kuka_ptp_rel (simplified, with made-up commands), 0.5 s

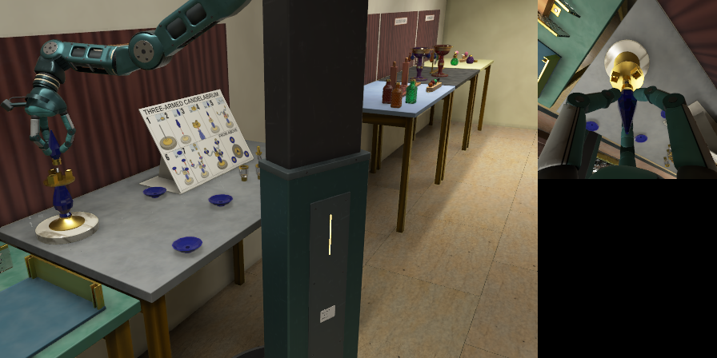R joints -45 50 44 39 -88 99, 428 443 244, 0 0 -100, 60 -80 1, 23, tips 0 -20 151, 17 10 151, -18 10 152. Torso joints 826. Base. Camera -878 635 587, 78 -52 -35, -56 -83 -2

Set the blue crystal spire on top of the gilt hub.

PTP_REL {A1 0.24, A2 0.59, A3 -4.03, A4 0.84, A5 2.42, A6 -2.30}
GRIP(8.9)
SET_index({index_x 0.0, index_y 1.0, index_z 0.0})
SET_middle({middle_x 1.0, middle_y 1.0, middle_z 0.0})
